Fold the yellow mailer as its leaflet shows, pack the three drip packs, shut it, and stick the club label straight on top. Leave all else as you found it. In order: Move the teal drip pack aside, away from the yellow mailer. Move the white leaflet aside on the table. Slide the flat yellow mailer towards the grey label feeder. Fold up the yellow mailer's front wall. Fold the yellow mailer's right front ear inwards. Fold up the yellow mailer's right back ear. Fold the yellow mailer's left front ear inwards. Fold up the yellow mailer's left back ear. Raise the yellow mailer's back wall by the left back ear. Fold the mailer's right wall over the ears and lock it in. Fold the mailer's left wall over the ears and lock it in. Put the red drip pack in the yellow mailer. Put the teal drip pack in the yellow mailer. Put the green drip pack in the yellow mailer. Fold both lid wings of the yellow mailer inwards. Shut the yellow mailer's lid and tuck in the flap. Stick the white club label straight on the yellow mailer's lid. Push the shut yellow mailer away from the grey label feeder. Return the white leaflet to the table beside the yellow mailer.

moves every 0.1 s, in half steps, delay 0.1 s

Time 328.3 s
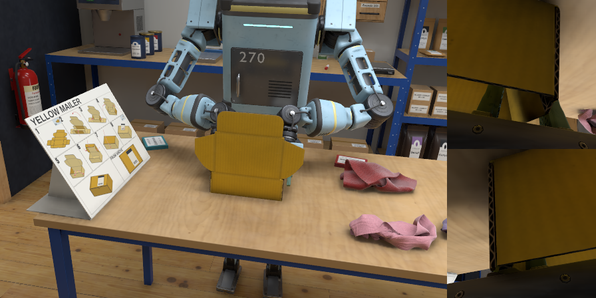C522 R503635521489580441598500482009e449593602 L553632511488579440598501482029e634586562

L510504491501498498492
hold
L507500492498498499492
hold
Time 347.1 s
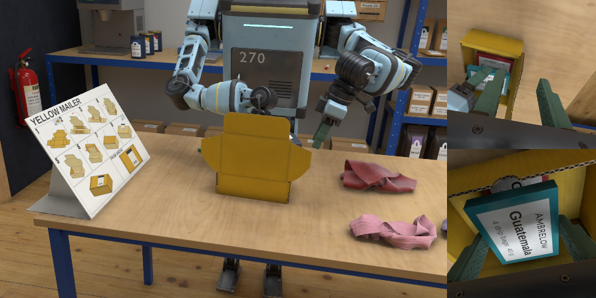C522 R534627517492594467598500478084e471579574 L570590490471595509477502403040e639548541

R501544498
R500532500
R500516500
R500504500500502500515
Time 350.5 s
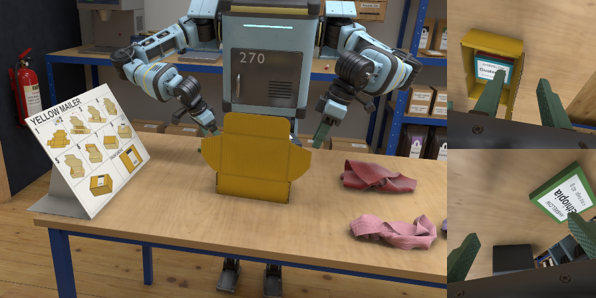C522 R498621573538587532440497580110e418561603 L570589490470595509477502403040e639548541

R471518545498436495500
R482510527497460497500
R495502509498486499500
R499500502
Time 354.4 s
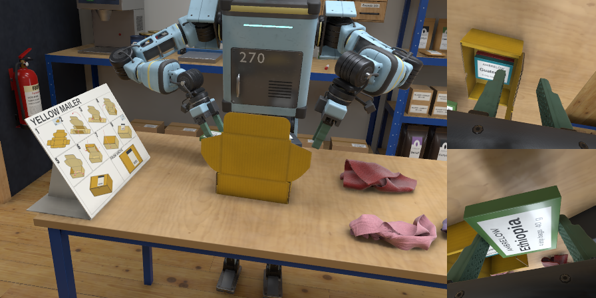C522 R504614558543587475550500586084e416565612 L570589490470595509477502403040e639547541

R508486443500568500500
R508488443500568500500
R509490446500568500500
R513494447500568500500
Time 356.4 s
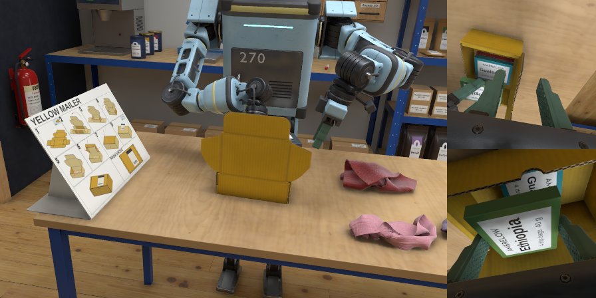C522 R531618520488587451597500477084e470586580 L570589490470595509477502403040e639547541

R505558493
R501538498
R500516500
R499506502500500500515
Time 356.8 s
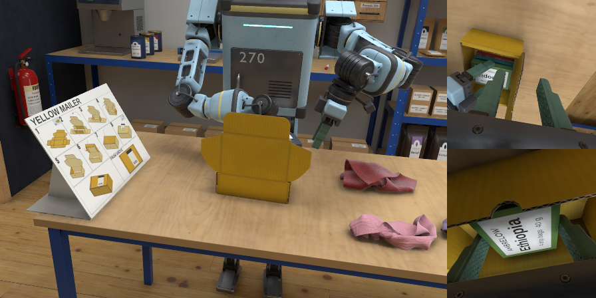C522 R534629518489586451598500478084e474588582 L570589490470595509477502403040e639547541

hold
hold
hold
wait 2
R499462508
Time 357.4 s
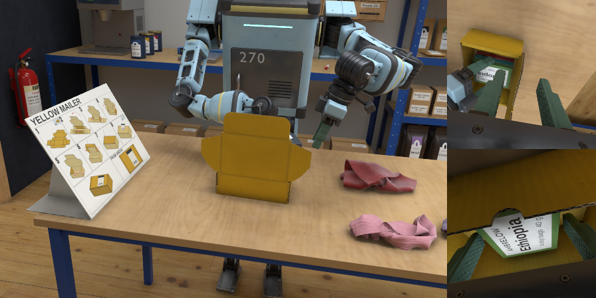C522 R534630518489586451598500478099e473589583 L570589490470595509477502403040e639547541

R496426518e487484484
R473424528
R446442536502496501460
R436454524505474498460
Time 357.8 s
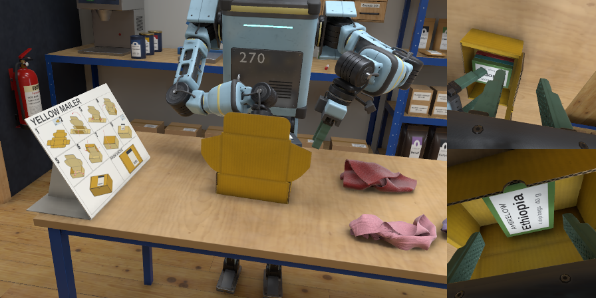C522 R530617523489586451598500478099e466586582 L570589490470595509477502403040e639547541

R439458510510452495460
R441458504512442496461
R443456505512440496500e405450514
R443456505510440495500
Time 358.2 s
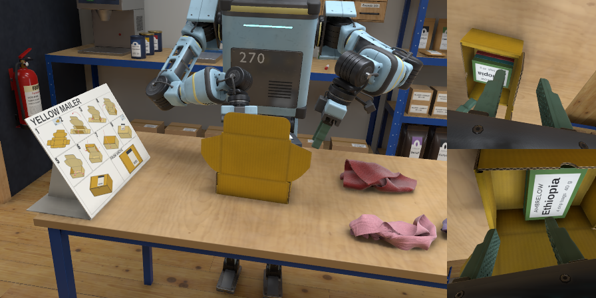C522 R517607525508590457599498513043e446578585 L570589490470595509477502403040e639547541

R441456504511438493500
R442460500509438493500
R445464493503442492500
R451474478493442489500
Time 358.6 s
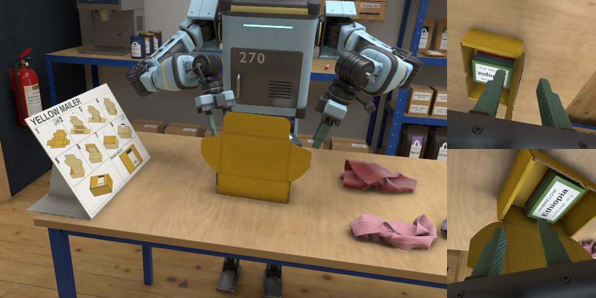C522 R504599525528592472583492556040e431568590 L570589490470595509477502403040e639547541

R456482463484444486500
R457486455478444484500
R459486455478444484500
R456486456478444484500
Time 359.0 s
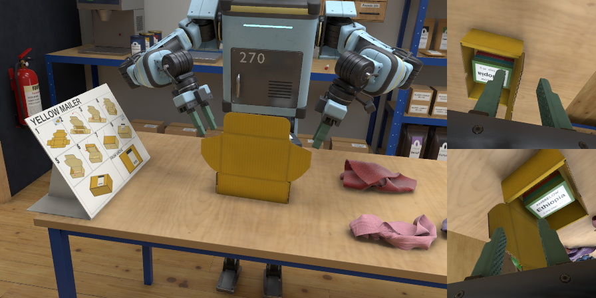C522 R495595517549585479551492586040e427565592 L570589490470595509477502403040e639547541

R459486462480448484500
R475490476487466489500
hold
R502502501497498501500
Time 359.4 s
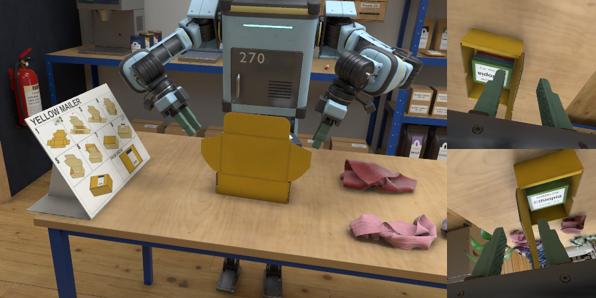C522 R488593511562577487522498598040e429564589 L570589490470595509477502403040e639547541

hold
R500504500 L498504499
R507522498502502501500 L494522500
R518540496502504501490 L489542502500500500490
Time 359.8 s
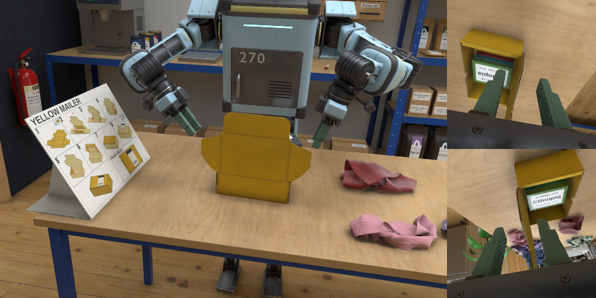C522 R488593511562578487522499598040e429564589 L570590490470595509477502403040e639547541

R525544494 L485550505
R525534494500500500480 L486542503500500500482
R518524496 L490530503
R511516498500500500460 L495518502500500500480
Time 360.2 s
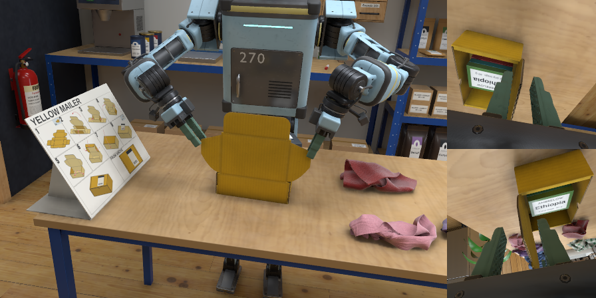C522 R493601510561578487523498597040e432568589 L567599491470595509477502403020e637551541

L497508501
hold
hold
R500500500500506500500 L501502503500496500500
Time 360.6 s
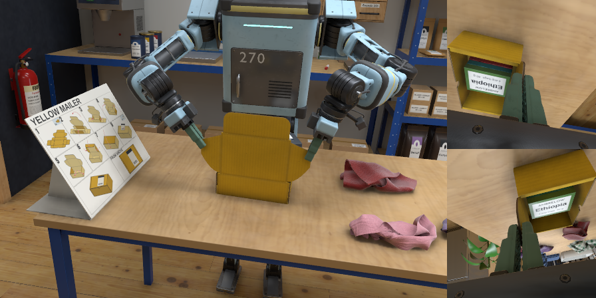C522 R494603510561578487523498597002e433569588 L566601491470595509477502403002e637552541

R505502510497528501500 L502502513497472501500
R511504523497552501500 L501502526497446501500
R518504532499568502500e484540560 L498504533498430499500
R523506530502574501500e519568554 L494504534500424500500e522544527
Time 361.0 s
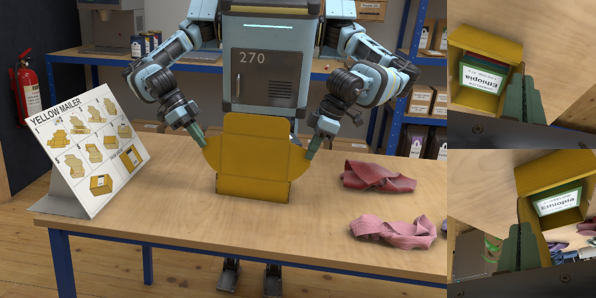C522 R495603513555578469549501587002e429573598 L567601495469595498504499400002e644554545

R527510525498574499500e541576545 L490506535497422501500e504574536
R532514524494574500500e551572536 L485510535492424504500e489588543
R534516523490572498500e566570524 L483512534491424507500e481580540
R537518516491576497500 L478512530493422508500e471562526
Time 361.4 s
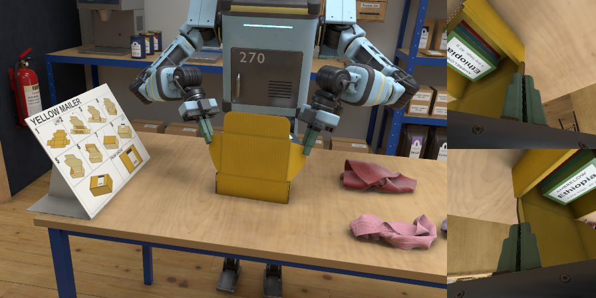C522 R500603518532575443585504553002e435585605 L565601501473594479551496414002e645567552

R539518510494580494500 L473512526497418509500
R540518502495582492500 L471512521498416510500
R539520499493580491500 L470512519498416512500
R530526507481556495500 L482520521484442515500e461550531
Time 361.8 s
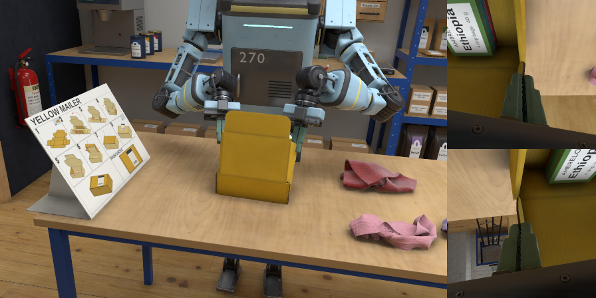C522 R508603521490568427599502488002e465602605 L559603508486590458594498466002e633581556

R517538519465524502500 L498530523465474513500e512548553
R506546525456500510500 L508538524455496511500e549538565
R500548523455494513500 L511540523452504510500e559530566
R499550519455496513500 L510540521452504510500e551528565
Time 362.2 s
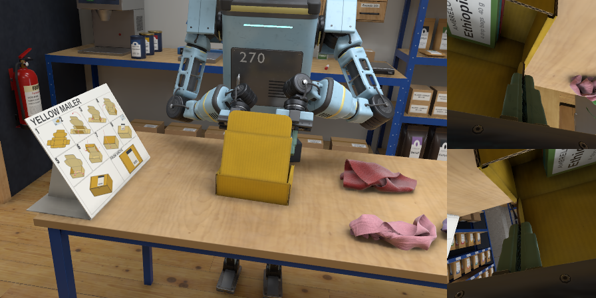C522 R512609525476542412596498473002e463605618 L558609513486572432598502482002e640589569

R500548517455500511500 L506538517454500511500e537526562
R500534513471500509500 L504526512469500508500
R498518506 L502508505488500504500
L500500500
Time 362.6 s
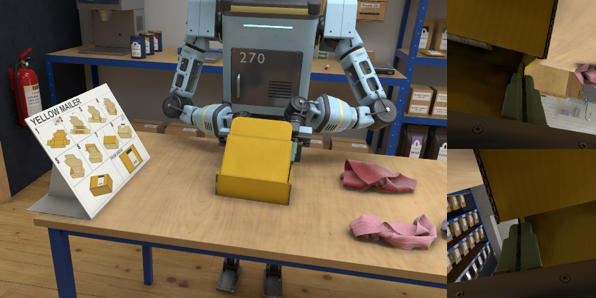C522 R512615528476514404597498476002e461606624 L559615516481549415598501479002e645593578

R498508499503502499500
hold
L500500500501500503514
L501498503502500501500
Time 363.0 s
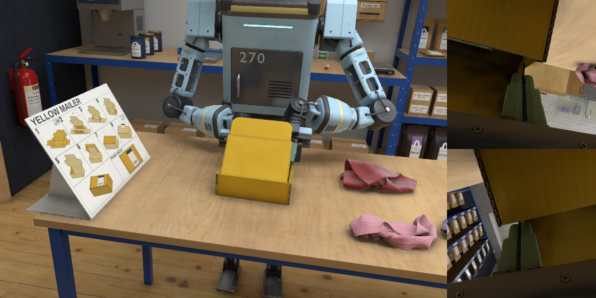C522 R512616528476514404597497476002e461606624 L559615516481549415598502480007e645593578

L502496507504500499500
L504484523511500498500
L511468540517502495514
L540466519518516481500
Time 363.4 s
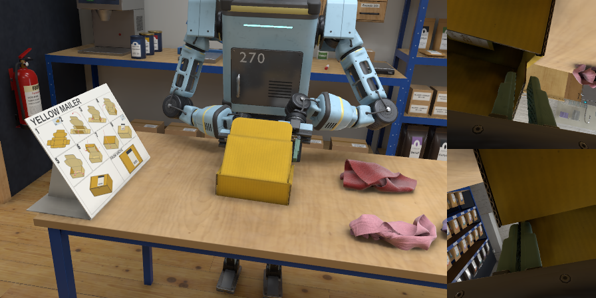C522 R512616528476513404597497476002e461606624 L560611521482556419598502479029e646592578

L571474481513536464531e581420464
L571476456514548456500e584396452
L548476451521554454500
L523474449527556455500
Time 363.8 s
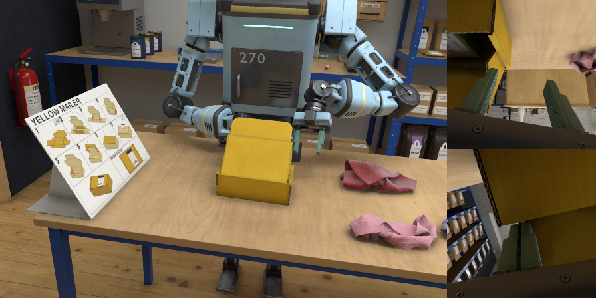C522 R513616528476513404597497475002e461606624 L572606516478569431587481454060e658579572

L505474451534558455500
L499472451535558455500
L498468452535560455540
L486470474541560464540
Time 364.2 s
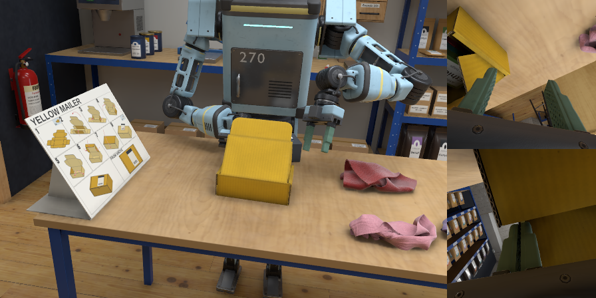C522 R512616528476513404597497476002e461606624 L574599504483591463544474414069e654559554

L469468497549558471539
L457468514553556477500
L451466523556554480500
L450468526556554482500e388448451
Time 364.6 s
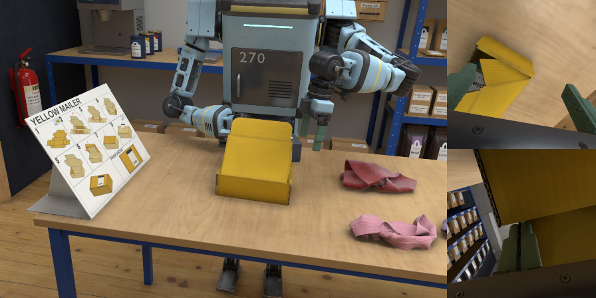C522 R512616528476513404597497476002e461606624 L566592505494600507501507400108e634551540

L448468526553552483500e385426458
L432480522536532488500e393430472
L411498523e406454485
L397510524e411482498
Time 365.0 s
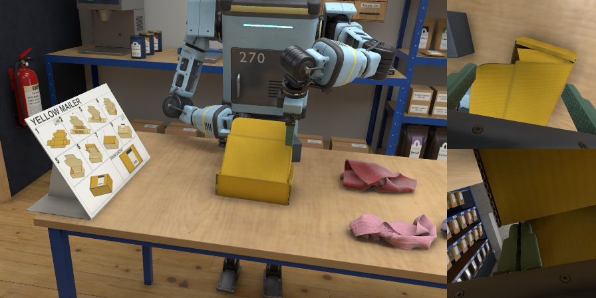C522 R512616528476513404597497476002e461606624 L554588510508594534479535409108e616540534

L396508524e409498505
L393512525e404504512
L396512524
L431508515
